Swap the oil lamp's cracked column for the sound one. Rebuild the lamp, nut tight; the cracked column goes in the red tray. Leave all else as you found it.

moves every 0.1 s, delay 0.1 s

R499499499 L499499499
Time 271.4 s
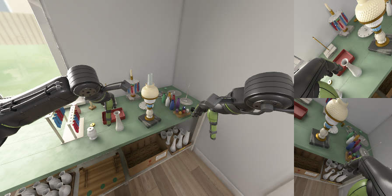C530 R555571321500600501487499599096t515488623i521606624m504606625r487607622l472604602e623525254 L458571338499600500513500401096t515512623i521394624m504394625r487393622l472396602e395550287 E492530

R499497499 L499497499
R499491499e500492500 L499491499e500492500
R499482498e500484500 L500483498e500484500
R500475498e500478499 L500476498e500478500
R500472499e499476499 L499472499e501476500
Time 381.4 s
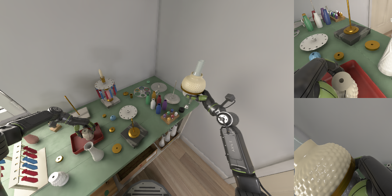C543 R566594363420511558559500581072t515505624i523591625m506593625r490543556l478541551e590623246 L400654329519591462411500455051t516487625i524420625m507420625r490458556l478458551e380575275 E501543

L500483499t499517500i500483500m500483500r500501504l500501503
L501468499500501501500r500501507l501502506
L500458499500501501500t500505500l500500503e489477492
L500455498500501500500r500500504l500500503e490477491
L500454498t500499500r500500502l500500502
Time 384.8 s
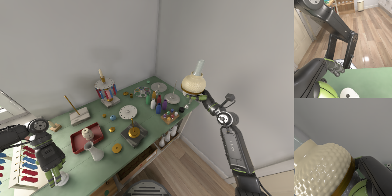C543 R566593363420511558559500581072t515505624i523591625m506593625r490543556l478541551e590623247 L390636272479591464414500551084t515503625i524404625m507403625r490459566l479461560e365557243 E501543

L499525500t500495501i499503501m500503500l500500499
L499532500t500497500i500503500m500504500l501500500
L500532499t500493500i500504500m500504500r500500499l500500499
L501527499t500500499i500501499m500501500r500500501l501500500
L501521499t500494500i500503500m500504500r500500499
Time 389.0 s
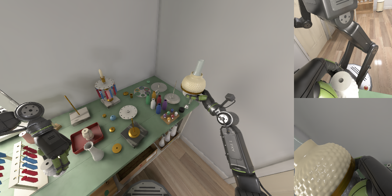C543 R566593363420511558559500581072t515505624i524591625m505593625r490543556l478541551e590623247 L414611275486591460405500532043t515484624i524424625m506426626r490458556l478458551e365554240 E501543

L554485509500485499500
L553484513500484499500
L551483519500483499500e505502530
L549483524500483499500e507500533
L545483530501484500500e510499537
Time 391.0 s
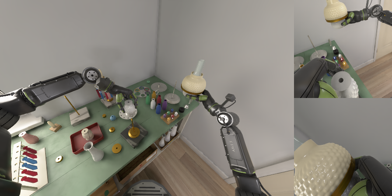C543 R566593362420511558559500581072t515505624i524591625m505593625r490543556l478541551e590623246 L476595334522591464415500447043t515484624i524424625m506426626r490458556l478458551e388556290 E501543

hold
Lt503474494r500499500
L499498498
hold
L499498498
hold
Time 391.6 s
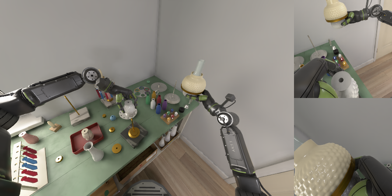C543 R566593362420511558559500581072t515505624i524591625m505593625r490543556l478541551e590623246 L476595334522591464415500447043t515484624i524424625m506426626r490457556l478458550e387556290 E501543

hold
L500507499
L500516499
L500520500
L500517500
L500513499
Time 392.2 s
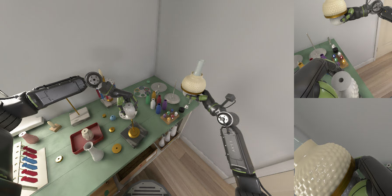C543 R566593362420511558559500581072t515505624i524591625m505593625r490543556l478541551e590623246 L476602334522591464415499447043t516484624i524424625m506426626r490457556l478458550e388560290 E501543

L500509499
L500507499
L499506499
L499503498
hold
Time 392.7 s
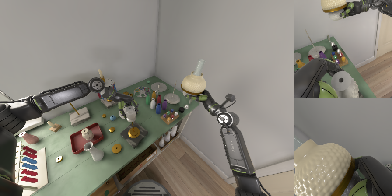C543 R566593362420511558559500581072t515505624i524591625m505593625r490543556l478541551e590623246 L476608334522591464415499447043t516484624i524424625m506426626r490457556l478458550e388562290 E501543

hold
hold
L499502498
L499506498e501501501
L499508498e501501501
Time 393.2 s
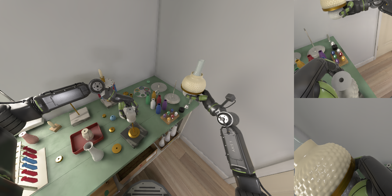C543 R566593362420511558559500581072t515505624i524591625m505593625r490543556l478541551e590623246 L476609334522591464415500447043t516483624i524424625m506426626r490457556l478458550e388562290 E501543

L499507498
hold
L499501498500500500500
hold
hold
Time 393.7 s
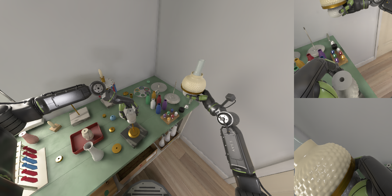C543 R566593363420511558559500581072t515505624i524591625m505593625r490543556l478541551e590623246 L476611334522591464415500447043t516483624i524424625m506427625r490457556l478458550e388562290 E501543

L499497498t500474494
L499494498
L499494498
L498496498
L498501498
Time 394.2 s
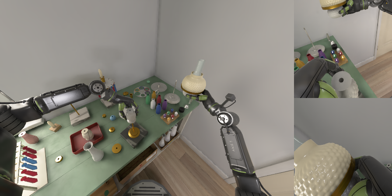C543 R566593362420511558559500581072t515505624i524591625m505593625r490543556l478541551e590623246 L476610334522591464415500447043t514483624i524424625m506426626r490457556l478458550e388562289 E501543

L499504498
L499503499
hold
hold
hold
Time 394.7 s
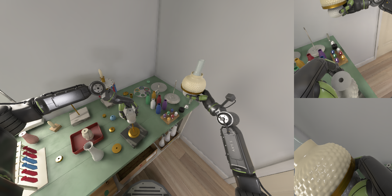C543 R566593363420511558559500581072t515505624i524591625m505593625r490543556l478541551e590623246 L476611334523591464415500447043t515483624i524424625m506426625r490457556l478458550e388563290 E501543

L499497498
L499493498
L500494498
L501496497
L500501497
L500504498
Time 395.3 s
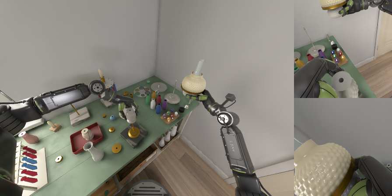C543 R566593362420511558559500581072t515505624i524591625m505593625r490543556l478541551e590623246 L476610333522591464415500447043t514483624i524424625m506426626r490457556l478458550e388562290 E501543

L500504499
Lt503474494
hold
hold
L499510498
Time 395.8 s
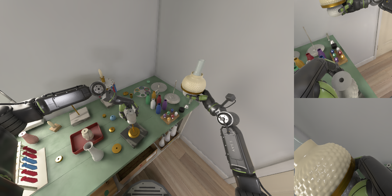C543 R566593362420511558559500581072t515505624i524591625m505593625r490543556l478541551e590623246 L476612334522591464415500447043t515483624i524424625m506426626r490457556l478458550e388563290 E501543

L499523498
L500531498e504513501
L500533498e505512502
L500534498
L500533498
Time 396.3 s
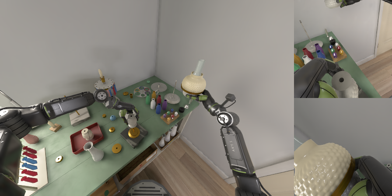C543 R566593362420511558559500581072t515505624i524591625m505593625r490543556l478541551e590623246 L476624334522591464415500447043t515483624i524424625m506426625r490457556l478458550e389568290 E501543

L500534498
L500532498
L500526498
L500519498
L500510498
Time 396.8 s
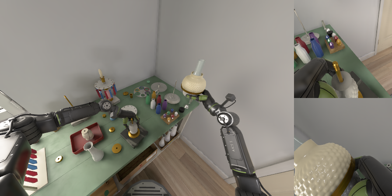C543 R566593362420511558559500581072t515505624i524591625m505593625r490543556l478541551e590623246 L476643333522591464415500447043t515483624i524424625m506426625r490457556l478458550e393578290 E501543

hold
Rt506555483i496468497m502469493
hold
L500499498t503480496i499509498m500512496
Lt501493499i499503500m500504499
L500498499500502500500t500501500i500499500m500499500
Lt500503500i500496500m500497500
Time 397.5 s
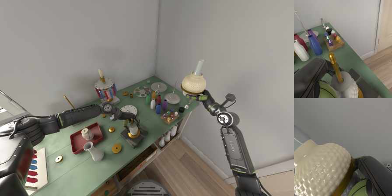C543 R566593362420511558559500581072t515505624i523591626m506593625r490543556l478541551e590623246 L476645333522591464414500448045t514485624i524424625m506426625r490457556l478458550e393579290 E501543

L500498499500502500500t500504500i500495500m500495500
L500498499500503500500t501515500i500483500m500481500r500502503l500502504
L499496499i500487500m500483500r500501503l500501503
L499484499500502500500t501509500m500489500r500502506l501502506e498490502
L499468499t500501500r500501504l501501502e495482503
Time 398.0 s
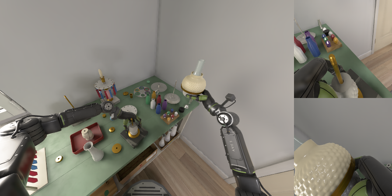C543 R566593363420511558559500581072t515505624i523591626m506593625r490543556l478541551e590623246 L476642333520591463412500452077t515500624i524408625m506407626r490458560l478460554e394578291 E501543

L499458499t500499500l501502503e493478502
L499454498500501500500r500500502l501501503
L499452498r500500502
L499453499r500500502
L497454502501500500500r500500502l500500501
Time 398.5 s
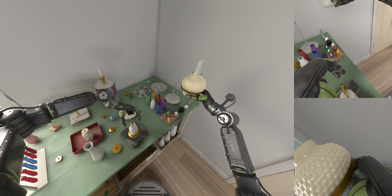C543 R566593363420511558559500581072t515505624i523591626m506593625r490543556l478541551e590623246 L476619334520591463412500453076t515499624i524408625m506407626r490459564l479461559e390567291 E501543

L494460505502502501500
L486483513504511502500
L479508522507521503500e517502515
L474524526509527502500r500501501
L472529525510530501500
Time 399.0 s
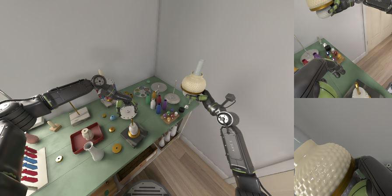C543 R566593363420511558559500581072t515505624i523591626m506593625r490543556l478541551e590623247 L469613341510594467404500472076t515499624i524408625m506407626r490459565l479461559e392563294 E501543

L471531517510531501500
L469531510511531500500
L467530502511531499500
L464531495511531498500e506510502
L463530489510531496500e499508497
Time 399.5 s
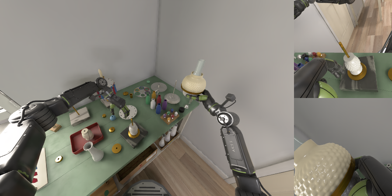C543 R566593362420511558559500581072t515505624i523591626m506593625r490543556l478541551e590623246 L450631348496599486406501533076t515499624i524408625m506407626r490460566l479461559e402572299 E501543

L462531484509531496500e494508492
L465534484508528495500
L472536486506522495500
L483533491504514497500
L493525496502506499500
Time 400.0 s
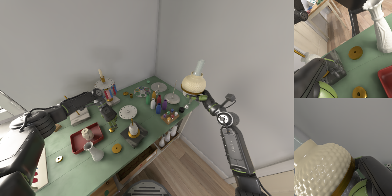C543 R566593362420511558559500581072t515505624i523591626m506593625r490543556l478541551e590623246 L435648342500600499428501569076t515499624i524408625m506407626r490460566l479461559e400577296 E501543

L499513498
hold
hold
hold
L499499499
hold
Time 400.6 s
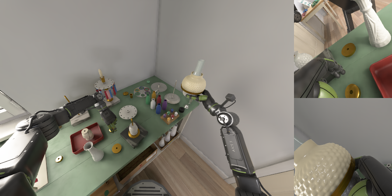C543 R566593362420511558559500581072t515505624i523591626m506593625r490543556l478541551e590623246 L434654342500600500430500571076t515499624i524408625m506407626r490460566l479461559e402580296 E501543

L500504499t500490500i500506500m500510500
L501513499
L501518498t500496500i500506500m500505499
L501518498t500497500i500505500m500503499
L500511499t500495500m500503499r500500499
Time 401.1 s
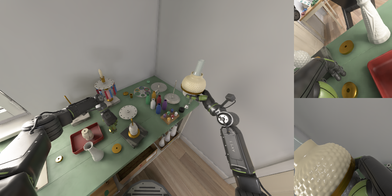C543 R566593362420511558559500581072t515505624i523591626m506593625r490543556l478541551e590623246 L434660342500600499430500571061t515491625i524414625m506416625r490460566l479461559e405584297 E501543

L500504498t500497500m500502500r500499500
L499500498t500493500i500505500m500504500r500499499l500499500
Lt500501500i500501500m500499501r500500501
hold
Lt501496500i500505500m500505500
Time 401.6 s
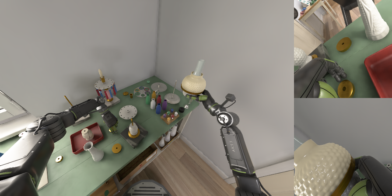C543 R566593363420511558559500581072t515505624i523591626m506593625r490543556l478541551e590623246 L434662342500600500430500571054t514488625i524419625m506418626r490460566l478461559e406584297 E501543

Li500505500m500505500
Li500505500m500505500
Lt500495500i500505500m500505500
Rt505555483i497468497 Li500505500m500505500
Lt500495500i500505500m500505500
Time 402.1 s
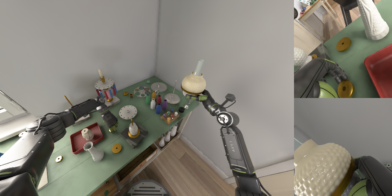C543 R566593363420511558559500581072t515505624i523591626m506593625r490543556l478541551e590623246 L434662342500600500430500571044t515486625i524427625m506426625r490460567l478461559e406584297 E501543

Lt500495500i500505500m500505500
Lt500494500i500505500m500505500
Li500505500m500505500
Lt501493500i500505500m500505500
Lt501493500i500505500m500506500
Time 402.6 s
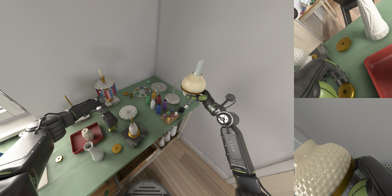C543 R566593363420511558559500581072t514505624i523591626m506593625r490543556l478541551e590623246 L434662342500600500430500571034t514483625i524434626m506433626r490460567l478461559e406584297 E501543

Lt501494499i500501500m500502499r500500499
L500500498t501488498i499504499m500504498r500500498l501500499
Lt501481496i499506498m500506497r500500497l501500497
L500491498t501479496i499508498m500508497r500500497
L500476498t501479495i499510497m500509496r500500497e490487500
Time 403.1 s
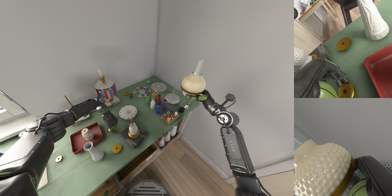C543 R566593362420511558559500581072t514505624i523591626m506593625r490543556l478541551e590623246 L434661342500600500430500572031t515481625i524434626m506434625r490460564l479460557e405584296 E501543

L501461495500499500500t501483496i498509497m500509497r500500497l500500498e481481496
L504455488500496500500t501486498i498508498m500507498r500500497l500500498e474479490
L509456477500492500500t501485497r500500497l500499498e467480481
L515460464500488500500t502482497i499509498m499508497r500500497l501499498e463483473
L519462457500485499500t502480496m499509497l500499498e465484470
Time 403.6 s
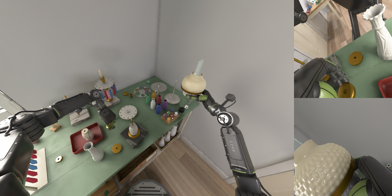C543 R566593362420511558559500581072t514505624i523591626m506593625r490543556l478541551e590622246 L437642336499600500424499565031t514481625i524435626m507434626r490460560l479460554e393575291 E501543

L521462456500484499500i499510497r500499498l500499498
L525460462500483499500
L530457471499481500500r500499498l500499498
L534455486499480500500
L537456502499480499500
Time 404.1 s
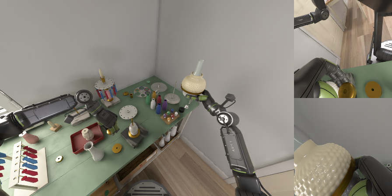C543 R566593363420511558559500581072t514505624i523591626m506593625r490543556l478541551e590623247 L453619317499600500406499535031t515480625i524435626m506435626r490459557l478458551e378565278 E501543

L538459516499481499500r499498499
L537461526500482499500e518486527
L535467531500484500500e523485530
L534473530500485500500
L527486524500488500500
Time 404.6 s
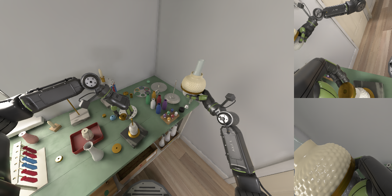C543 R566593363420511558559500581072t514505624i523591626m506593625r490543556l478541551e590623247 L471601329500600500400500506031t515480625i524435626m506435626r490458556l478458551e385560288 E501543

L514506512500493500500
L504514503501497499500
L499509499
hold
hold
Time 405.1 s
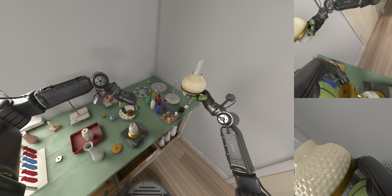C543 R566593362420511558559500581072t514505624i523591626m506593625r490543556l478541551e590623246 L477603334500600500400500497031t515480625i524435626m506435626r490457556l478458551e391560293 E501543

hold
L500507498
L501516497
L501519497
L500518497
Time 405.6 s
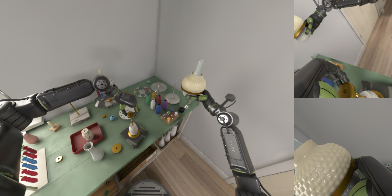C543 R566593363420511558559500581072t514505624i523591626m506593625r490543556l478541551e590623246 L477609334500600500400500497031t515480625i524435626m506435626r490457556l478458551e391563293 E501543

L500513498
L500510498
L500507499
L499506499e501500501
L499503498
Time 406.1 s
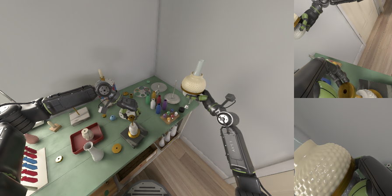C543 R566593363420511558559500581072t514505624i523591626m506593625r490543556l478541551e590623246 L477615334500600500400500497031t515480625i524435626m506435626r490457556l478458551e391565293 E501543

L499500498
hold
hold
L499506499
L499512499
Rt507555483i497469497m500469493 L500510499
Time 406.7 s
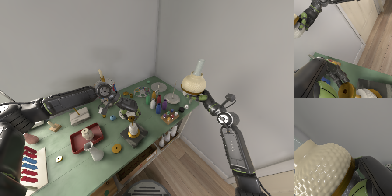C543 R566593363420511558559500581072t514505624i523591626m506593625r490543556l478541551e590623246 L477617334500600500400500497031t515480625i524435626m506435626r490457556l478458551e391566293 E501543

hold
hold
L499498498
L499500498
L499512498
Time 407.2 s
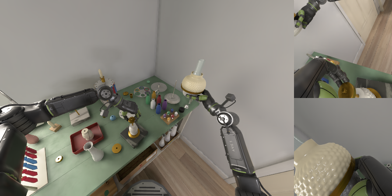C543 R566593363420511558559500581072t516505624i523591625m504593625r490543556l478541551e590623246 L477619333500600500400500497031t515480625i524435626m506435626r490457556l478458551e392567293 E501543

L499525499
L500528499
L500523499
Rt504555483m502469493 L500512498i498511497
L499504498
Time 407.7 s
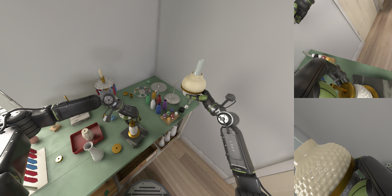C543 R566593363420511558559500581072t516505624i523591625m504593625r490543556l478541551e590623246 L477631333500600500400500497030t515481625i524435626m506435625r490457556l478458551e393572292 E501543

hold
hold
L498501499500499500500t501485497i498508497m500507497
L499501499500498500500t500495499i499503499m500502499
L499501498500497500500t500501500i500499500m500499500
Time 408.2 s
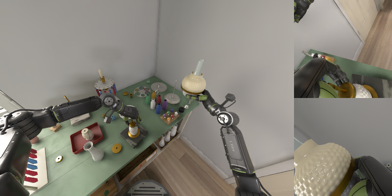C543 R566593363420511558559500581072t515505624i523591625m505593625r490543556l478541551e590623247 L477631334501600500400501496031t514481625i524435625m506435625r490457556l478458551e393572292 E501543

Lt500503500i501497500m500497500
L498500498500498501500t500504500i500495500m500495500
L499496499500497500500t501515500i500479500m500479500r500500503l500502504
L499482499t501511500i500482500m500482500r500501504l500501503e498490501
L499467499500499500500t501504500i500488500m500488500r500502507l501502506e497483502
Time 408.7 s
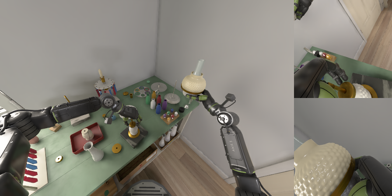C543 R566593363420511558559500581072t515505624i523591625m505593625r490543556l478541551e590623246 L477629333500600500400500492061t515494625i524417626m506417626r490458558l478460553e392571291 E501543

L499458499500499500500r500501504l501501502e498480503
L499456499500498500500r500500504l500500502
L495460506500496500500r500500502l500500502
L491471514500492500500r500500502
L486491525500482500500r500500502
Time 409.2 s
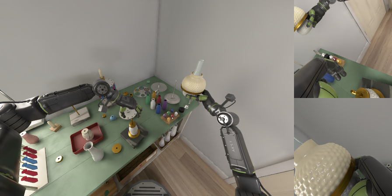C543 R566593363420511558559500581072t515505624i523591625m505593625r490543556l478541551e590623246 L476610336500600500401500487062t515492625i524415626m506415626r490459564l478460557e390563292 E501543

L483510532500473500500l501500502
L480520534499468500500r500501501
L480521532500468500500r500501501
L478522529501468500500e499501499
L475522525501467500500e499502499
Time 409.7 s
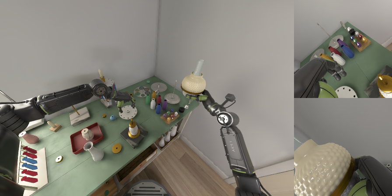C543 R566593363420511558559500581072t515505624i523591625m505593625r490543556l478541551e590623246 L465618354500600500424500435062t515492625i524415626m506415626r490460566l479461559e389563291 E501543

Rt504555483i498469497 L471521521500467500500e498506497
L469521517500468500500
L466521513501468501500
L464522509501467501500
L462521507500466500500
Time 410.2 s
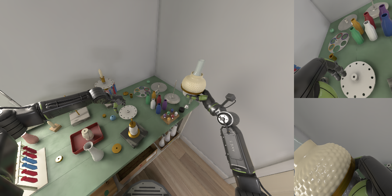C543 R566593363420511558559500581072t514505624i524591626m505593625r490543556l478541551e590623246 L450629363500600500469500405062t515492625i524415626m506415626r490460566l479461559e387566289 E501543

L461522505500467500500
L464526503500471500500
L468531502500475500500
L480530501500484500500
L492524500501493500500e507509504
